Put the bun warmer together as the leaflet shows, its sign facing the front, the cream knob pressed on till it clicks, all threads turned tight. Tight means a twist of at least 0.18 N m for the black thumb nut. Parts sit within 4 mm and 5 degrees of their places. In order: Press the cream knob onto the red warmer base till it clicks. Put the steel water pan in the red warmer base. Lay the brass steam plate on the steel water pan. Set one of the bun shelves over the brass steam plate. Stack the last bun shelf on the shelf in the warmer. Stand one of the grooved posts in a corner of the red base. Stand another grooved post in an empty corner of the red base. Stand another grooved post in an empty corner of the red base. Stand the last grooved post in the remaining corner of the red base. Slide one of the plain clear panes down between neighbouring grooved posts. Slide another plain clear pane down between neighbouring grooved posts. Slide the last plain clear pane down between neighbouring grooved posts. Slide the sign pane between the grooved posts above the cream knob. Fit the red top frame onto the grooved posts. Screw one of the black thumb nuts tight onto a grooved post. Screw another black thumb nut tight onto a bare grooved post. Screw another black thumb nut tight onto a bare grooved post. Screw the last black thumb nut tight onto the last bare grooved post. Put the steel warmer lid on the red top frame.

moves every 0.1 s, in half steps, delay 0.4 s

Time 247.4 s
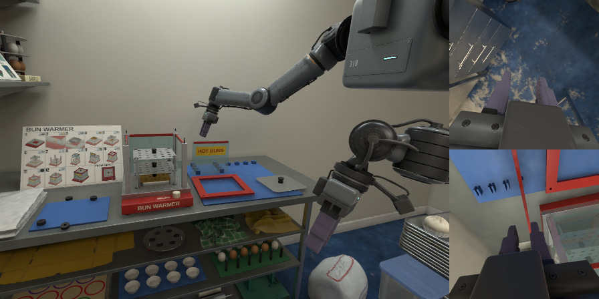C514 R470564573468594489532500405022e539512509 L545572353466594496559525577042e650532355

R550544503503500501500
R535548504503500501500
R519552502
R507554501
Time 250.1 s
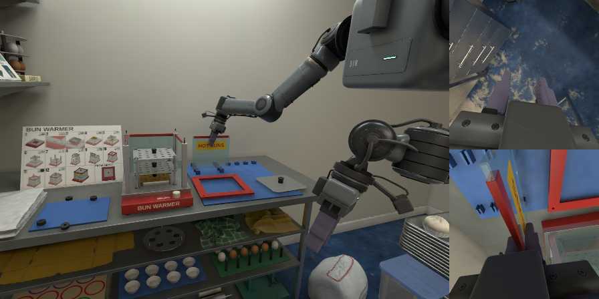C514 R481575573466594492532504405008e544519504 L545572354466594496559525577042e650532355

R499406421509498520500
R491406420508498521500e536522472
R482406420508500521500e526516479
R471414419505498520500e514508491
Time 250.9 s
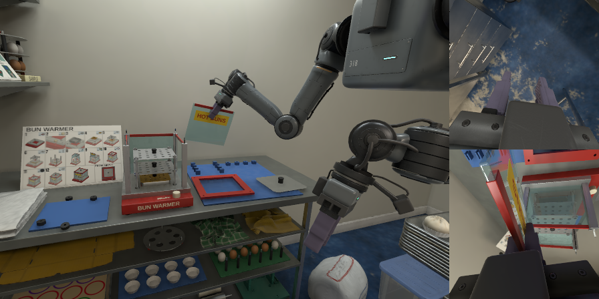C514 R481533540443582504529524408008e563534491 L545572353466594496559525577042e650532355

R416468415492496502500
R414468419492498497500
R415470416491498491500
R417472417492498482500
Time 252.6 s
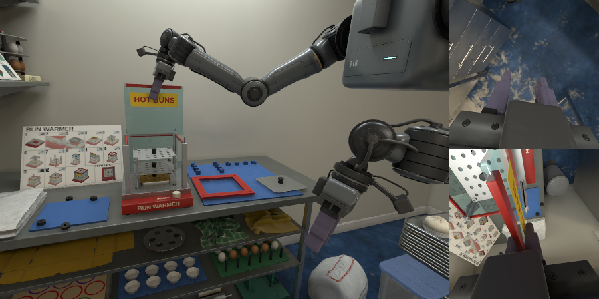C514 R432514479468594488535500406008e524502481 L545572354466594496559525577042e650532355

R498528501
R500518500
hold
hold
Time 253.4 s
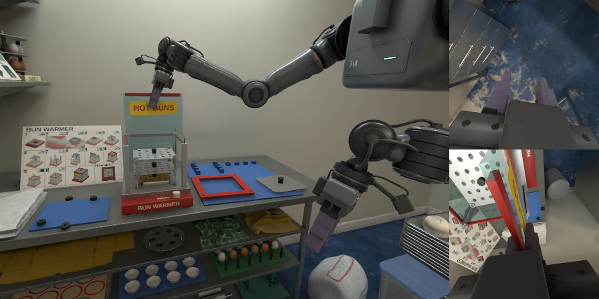C514 R431521479470595489535500406008e525504479 L545572353466594496559525577042e650532355

R503506501
R500506500
R497504499
R497502499
R497504499
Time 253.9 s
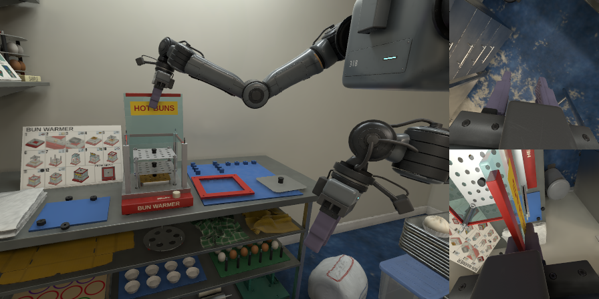C514 R431521479470595489535500406008e525504479 L545572354466594496559525577042e650532355

R498508501
R500510500
R500506500
hold
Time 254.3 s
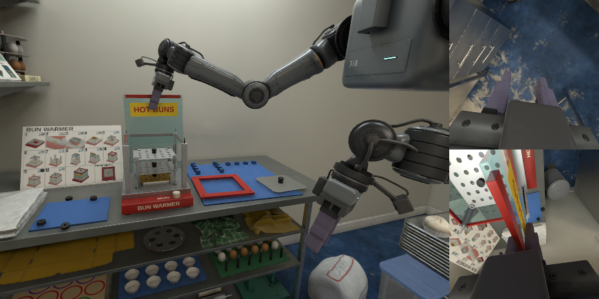C514 R431523479470595489535500406008e525504479 L545572353466594496559525577042e650532355

hold
R501522502498500501500
R503550501
R504566500499500503500
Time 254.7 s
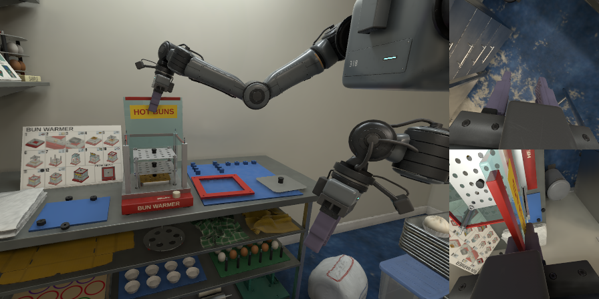C514 R431525479470595489535500406008e526505478 L545572353466594496559525577042e650532355

R504568503
R503576501
R500584500
R500586500
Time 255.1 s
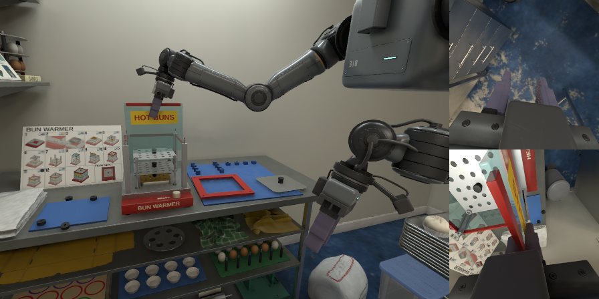C514 R431532479469594488536499407008e527507476 L545572353466594496559525577042e650532355

R500586500
R500578500
R500566500
R500550500
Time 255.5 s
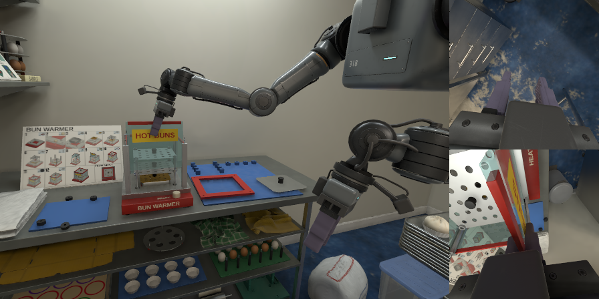C514 R431550479469594488536500407008e531511470 L545572353466594496559525577042e650532355

R500536500
R500518500
hold
hold
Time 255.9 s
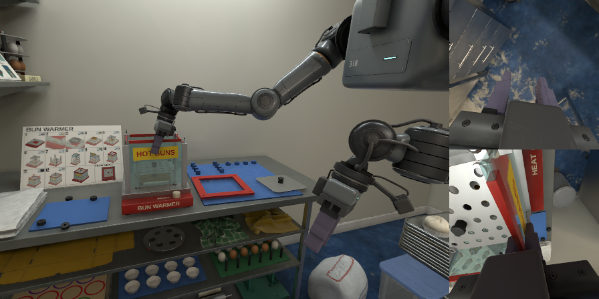C514 R432566479469594488536500407008e533513465 L545572353466594496559525577042e650532355

R500500500500500500514
hold
hold
hold
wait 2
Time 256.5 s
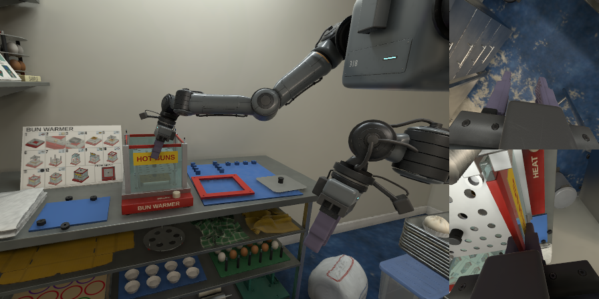C514 R432570479468594488535500407008e533513464 L545572353466594496559525577042e650532355

R500494500
R501468502
R504438505
R518414514504494505500e520524524
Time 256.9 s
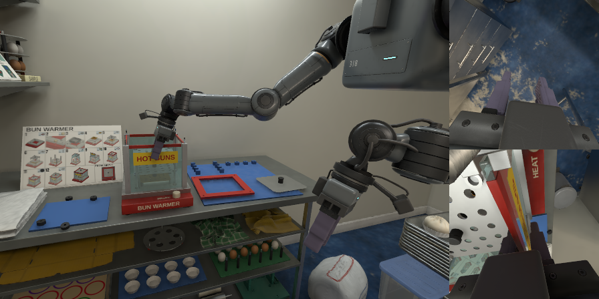C514 R432570479468594488536500407022e533513464 L545572353466594496559525577042e650532355

R538408524510486511534
R568426537516478519500
R587448545520470524500
R602474549526468512500
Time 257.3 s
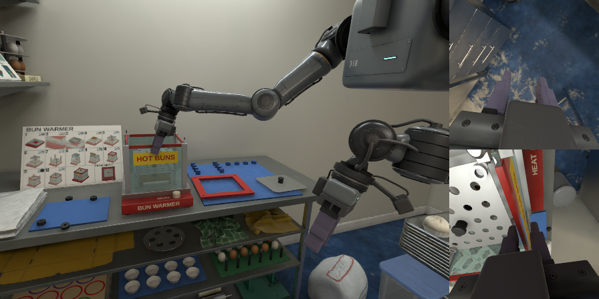C514 R432563480468594488535500406022e533513465 L545572353466594496559525577042e650532355

R606494548530472497500
R599530546528476489500
R589566544525480484500
R573590543518486483500
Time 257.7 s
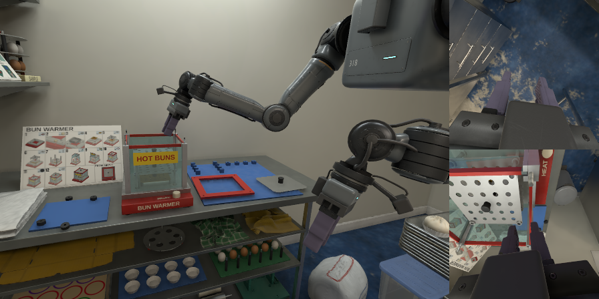C514 R445546487457590492548516414022e548527474 L545572354466594496559525577042e650532354

R559598545509492482500
R551600547501496479500
R546602551496500478500
R545602554495500476500
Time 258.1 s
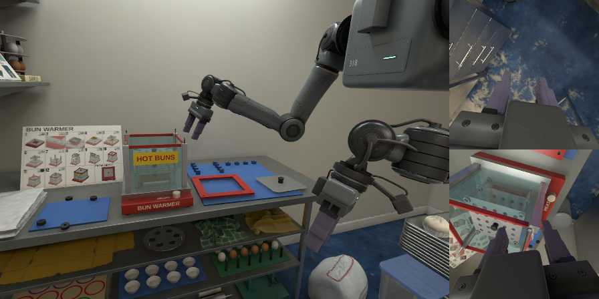C514 R467552497462593504565529430056e566536490 L545572354466594496559525577042e650532354

R544600552495500476500
R543596550495500476500
R540590548496500478500
R531568538497500484500
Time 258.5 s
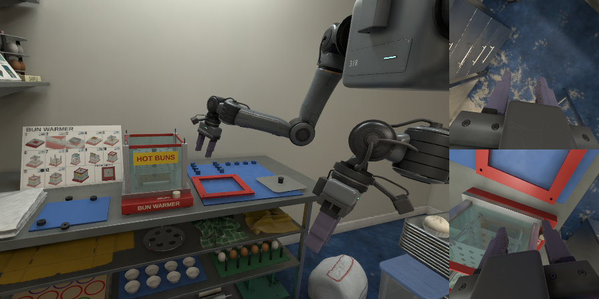C514 R479574508477597505571520433056e574539486 L545572353466594496559525577042e650532354

R521544526498500490500
R510522513
R502506504501500497500
hold
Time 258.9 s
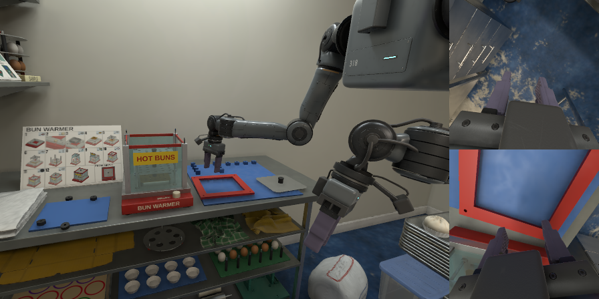C514 R488595519495600501574504433056e572538485 L545572353466594496559525577042e650532354

hold
B501500499
B506502493
B515506482
